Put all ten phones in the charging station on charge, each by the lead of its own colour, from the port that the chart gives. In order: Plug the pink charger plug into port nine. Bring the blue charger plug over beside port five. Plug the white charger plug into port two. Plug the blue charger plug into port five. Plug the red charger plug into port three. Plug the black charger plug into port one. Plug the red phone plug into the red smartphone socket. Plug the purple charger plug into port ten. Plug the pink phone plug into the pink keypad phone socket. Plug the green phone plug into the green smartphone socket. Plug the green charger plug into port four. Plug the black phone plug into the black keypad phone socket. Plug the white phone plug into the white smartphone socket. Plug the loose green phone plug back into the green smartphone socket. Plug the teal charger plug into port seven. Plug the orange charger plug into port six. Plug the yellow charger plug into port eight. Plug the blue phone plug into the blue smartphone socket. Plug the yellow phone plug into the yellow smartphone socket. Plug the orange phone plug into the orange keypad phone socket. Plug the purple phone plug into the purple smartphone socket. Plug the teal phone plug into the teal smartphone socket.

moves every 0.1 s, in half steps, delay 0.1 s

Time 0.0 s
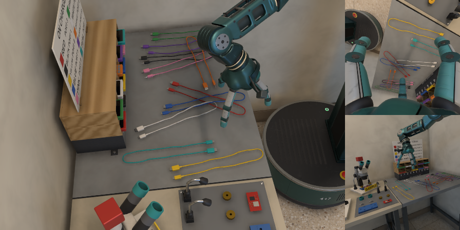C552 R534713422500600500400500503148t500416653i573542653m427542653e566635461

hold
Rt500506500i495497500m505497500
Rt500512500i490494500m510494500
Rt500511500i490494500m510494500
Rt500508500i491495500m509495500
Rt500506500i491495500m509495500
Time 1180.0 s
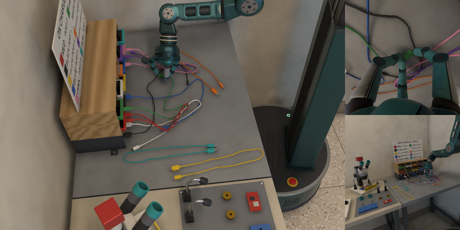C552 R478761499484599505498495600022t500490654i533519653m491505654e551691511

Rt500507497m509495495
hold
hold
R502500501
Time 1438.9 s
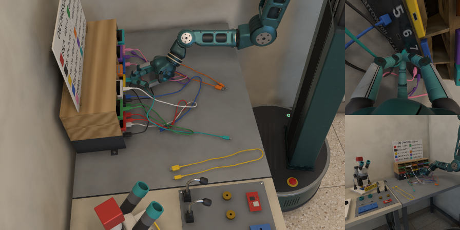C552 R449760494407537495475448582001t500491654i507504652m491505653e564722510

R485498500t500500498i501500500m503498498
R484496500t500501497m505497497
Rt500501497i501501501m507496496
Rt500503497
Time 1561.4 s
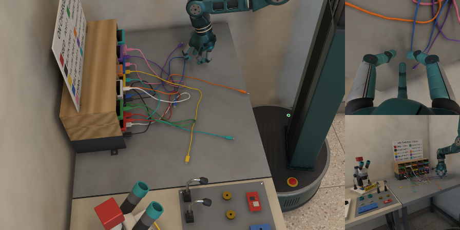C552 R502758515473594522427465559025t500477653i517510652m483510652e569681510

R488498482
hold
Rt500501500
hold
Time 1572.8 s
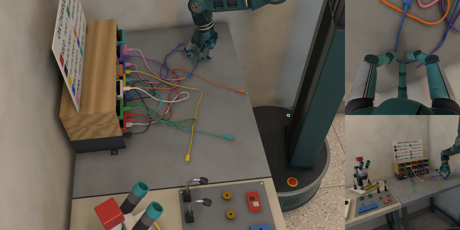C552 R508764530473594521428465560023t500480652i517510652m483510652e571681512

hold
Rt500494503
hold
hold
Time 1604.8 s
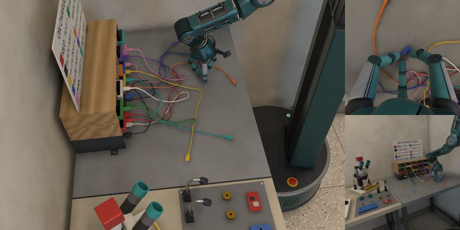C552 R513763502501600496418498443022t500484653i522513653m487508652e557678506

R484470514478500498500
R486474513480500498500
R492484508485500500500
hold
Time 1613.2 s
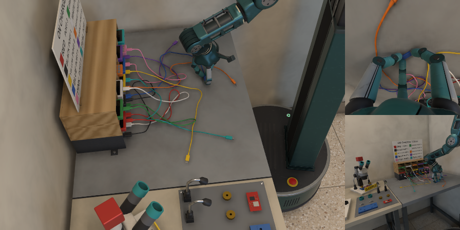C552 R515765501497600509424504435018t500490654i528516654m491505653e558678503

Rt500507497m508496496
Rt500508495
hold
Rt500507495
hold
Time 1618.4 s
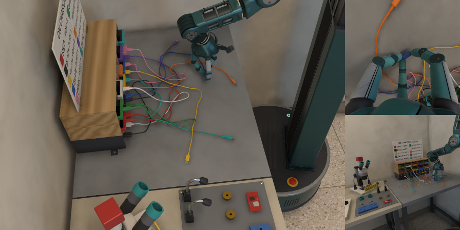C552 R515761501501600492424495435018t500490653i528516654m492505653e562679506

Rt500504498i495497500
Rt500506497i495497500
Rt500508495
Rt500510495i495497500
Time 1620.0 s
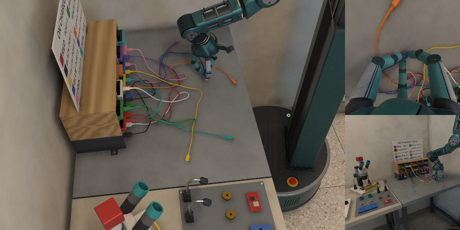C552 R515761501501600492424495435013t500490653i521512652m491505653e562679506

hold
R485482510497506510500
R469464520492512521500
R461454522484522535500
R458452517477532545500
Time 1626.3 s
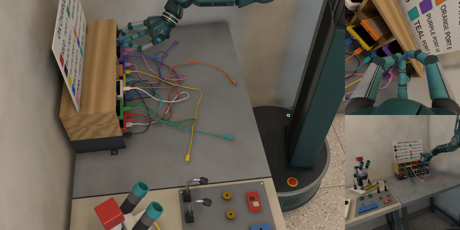C552 R447720500406534491475453584011t500490653i519511655m491505653e561679512

Rt500504497
Rt500506496
Rt500507497i495497499
R500502500t500508497
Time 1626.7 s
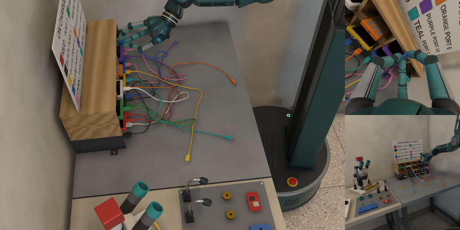C552 R447720500406534491475453584011t500490653i519511655m491505653e561679512

R504514499
R508522500
R504526499
R498524501
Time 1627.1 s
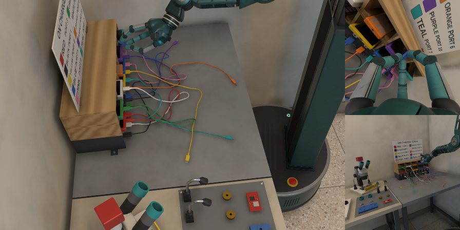C552 R448724500406534491475453584011t500491653i519511655m491505653e561679512

R494524500
R492520500
R486510498
R482500497
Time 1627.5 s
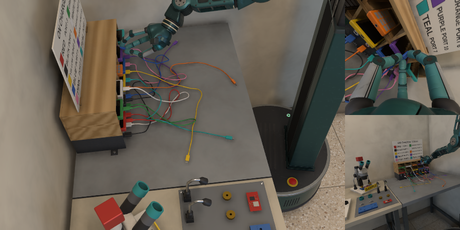C552 R446728500406534491475453584011t500491653i519511656m491505653e558679512

R490490499
R500484500
R508484502
R508484502
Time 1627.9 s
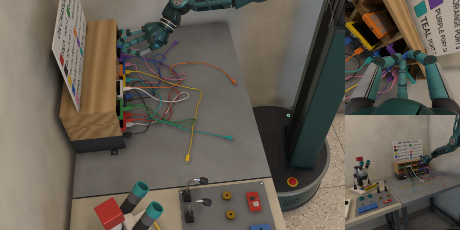C552 R446725500406534491474453584010t500491653i517510655m491505653e558679512

R506482502t500501500
R506482500t500502499
R504484499t500503499
R502486501t500506497
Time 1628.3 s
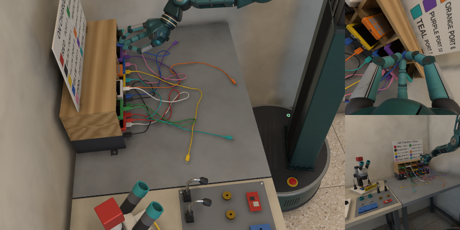C552 R447721500406534491475453584008t500490653i514508654m491505653e560679512

R500488500t500507496
R500492500t500509496
Rt500510495
hold
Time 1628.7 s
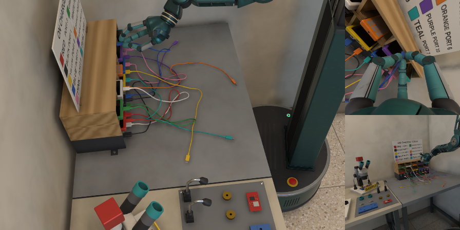C552 R447720500406534491474453584007t500491653i514508654m491505653e561679512

hold
hold
hold
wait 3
Rt500501499i496497499
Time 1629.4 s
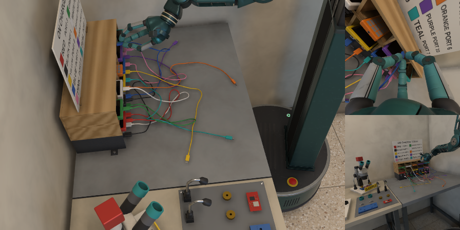C552 R447720500406534491475453584007t500491653i514508654m491505653e561679512

Rt500502499
Rt500503499i496497499
Rt500505498i496497499
Rt500507497
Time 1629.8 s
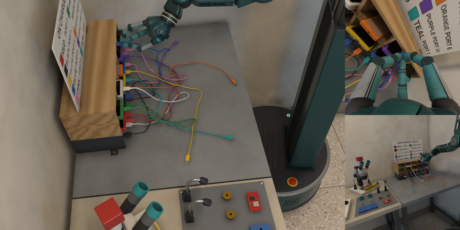C552 R447720500406534491475453584004t500490653i510506653m491505653e561679512

Rt500508497
Rt500509496
hold
hold
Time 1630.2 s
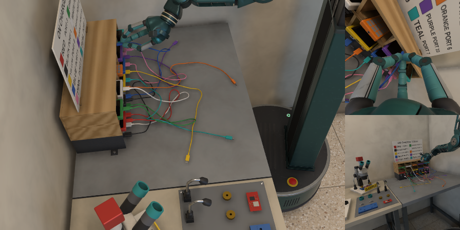C552 R447720500406534491475453584002t500491653i508504652m491505653e561679512

R506502502
R514506502
R543510504
R565510506
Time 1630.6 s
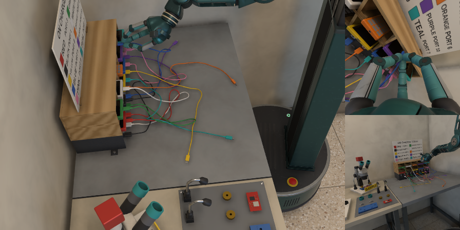C552 R451721500406534491475453585002t500491653i508504652m491505653e564680512

R553506505
hold
hold
R496502499
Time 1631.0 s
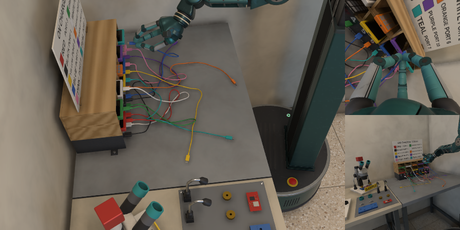C552 R458722501406534491475453584002t500491653i508504652m491505653e571681511

hold
hold
R502500501
R502510501e500510500
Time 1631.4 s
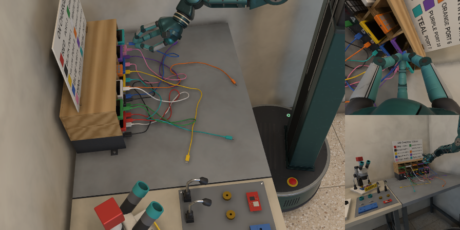C552 R457722501406534491475453584002t500491653i508504652m491505653e571681511

R500526500e500526500
R500542500e500540500
R498552499e498544499
R500552500e498544501
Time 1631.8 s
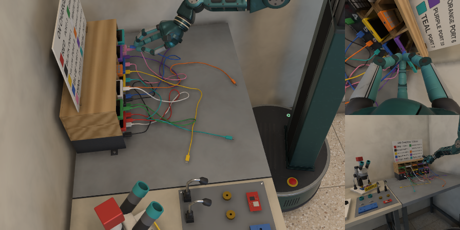C552 R457730501406534491475453585002t500491653i508504652m491505653e571688511

R500546500e498542499
R502542501e500542500
R500540500e500542500
R500532500e502542501
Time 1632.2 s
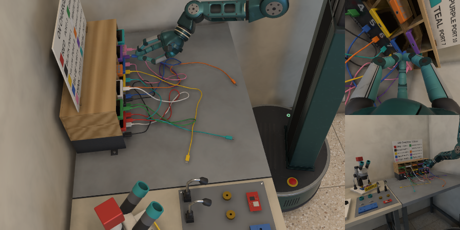C552 R457739501406534491475453584002t500491653i508504652m491505653e570697511

R500516500e502530499
hold
hold
R500500500
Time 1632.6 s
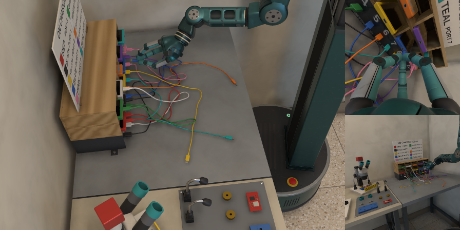C552 R457742501406534491475453584002t500491653i508504652m491505653e571701511

hold
hold
R498508499505500505500
R499518498509500513500
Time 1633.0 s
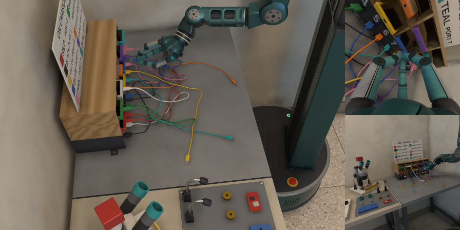C552 R457742501406533491475452584002t500491653i508504652m491505653e571700511

R497524497512500518500
R493522496514500518500
R492514498509500511500
hold
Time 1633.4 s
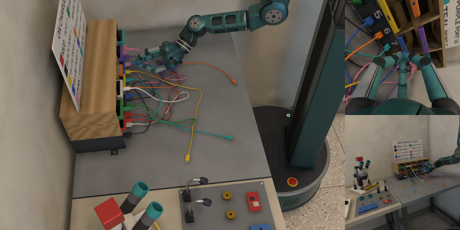C552 R456746500403522493481442580002t500491653i508504652m491505653e570700511

hold
hold
hold
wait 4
Rt500501499
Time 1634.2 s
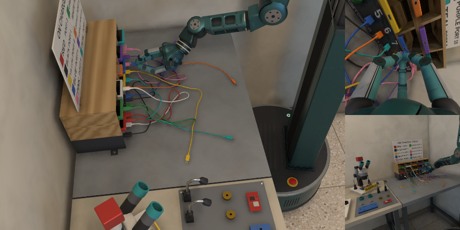C552 R456746500403523493481443580002t500491653i508504652m491505653e570700511

Rt500502498
Rt500503497
Rt500506496
Rt500508496
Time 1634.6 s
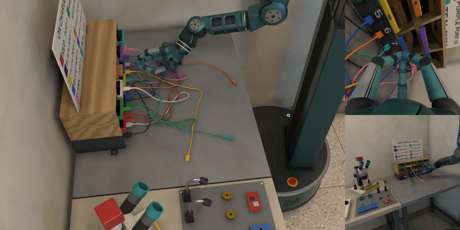C552 R456746500403523493481443580002t500490652i508504652m492505653e570700511

Rt500509496
R498500499
R494498498505500491500
R488496499508500479500
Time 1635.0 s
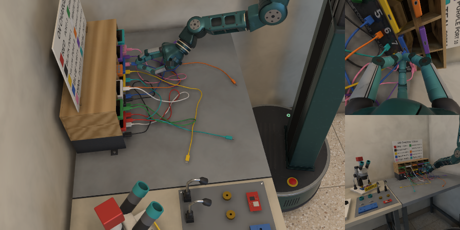C552 R455746500403525494480442579002t500490652i508504652m492505653e570700511

R486496498512500472500
R485496500511500474500
R491498502507500483500
hold
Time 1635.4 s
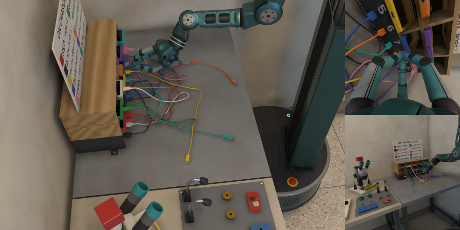C552 R453746500409541496470441575002t500490652i508504652m492505653e565700511

hold
hold
hold
hold
hold
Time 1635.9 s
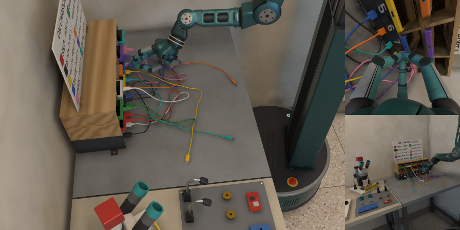C552 R453746500409541496470441575002t500490652i508504652m492505653e565700511

hold
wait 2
R496498499498504493500
R494498500497506489500
R492498500498504491500
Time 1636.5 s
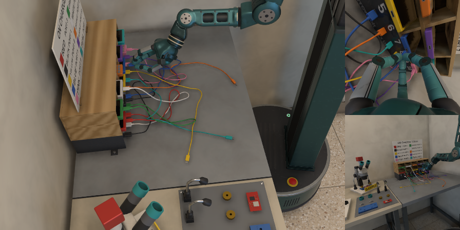C552 R452746500411546498469443576002t500490652i508504652m492505653e564699511

R494500500
R496500501
R498502499
R498500501
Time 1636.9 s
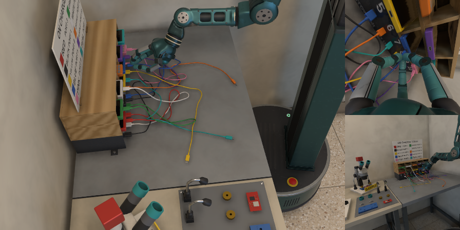C552 R452746500411546498469444576002t500490652i508504652m492505653e562699511

R496500501
R496498501
R496496499
hold
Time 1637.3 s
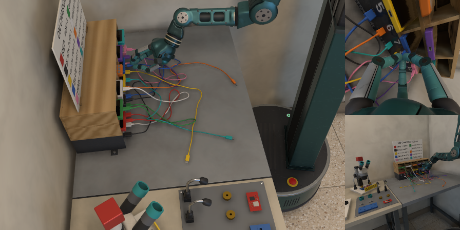C552 R451746500412547498468444576002t500490652i508504652m492505653e562699511

hold
R496500499
hold
R496502501
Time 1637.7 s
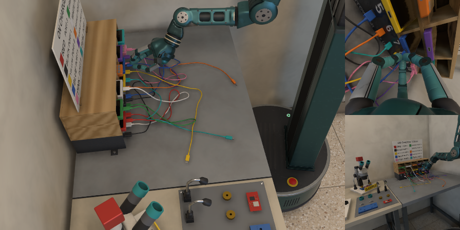C552 R451746500412547498468444576002t500490652i508504652m492505653e562699511

R494500500
hold
Rt500502500
Rt500503500
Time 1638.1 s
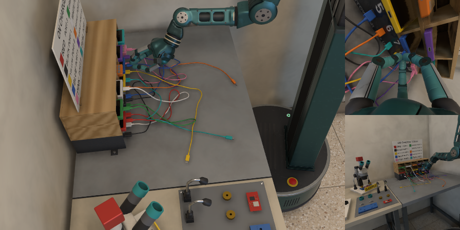C552 R451746500412547498468444576003t500490653i508504652m492505653e561699511

Rt500504499
Rt500506498
Rt500508497
Rt500509496
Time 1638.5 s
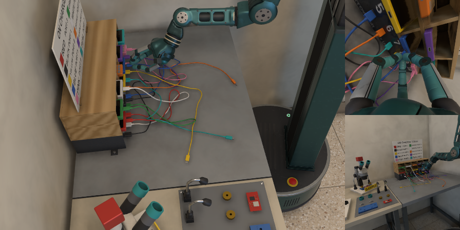C552 R451746500412547498468444576002t500490654i508504652m492505653e561699511

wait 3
R496500501
R498500501
hold
R497498503
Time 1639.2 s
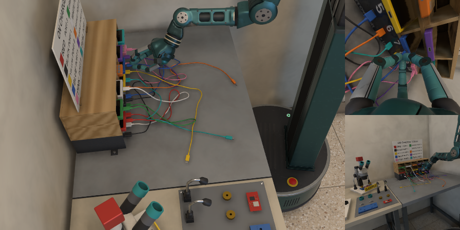C552 R451746500412547498468444576002t500491653i508504652m491505653e562699511

R495498503
R494500500
hold
R492498500
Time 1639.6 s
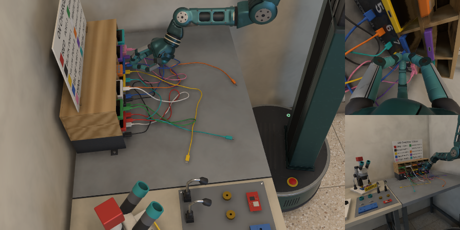C552 R451746500412547498468444576002t500491653i508504652m491505653e561699511

R490498499
hold
hold
hold
